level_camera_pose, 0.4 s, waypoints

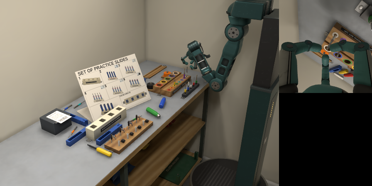R 325 798 1937, -16 87 46, -63 26 -73, 23, tips 0 -19 136, 17 10 137, -17 10 137. Base. Camera 922, -1 46 89, 100 2 0
R581700734484587546437526427023t500500500i500500500m500500500 B500500500

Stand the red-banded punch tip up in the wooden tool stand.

R612714732513592537448538424023
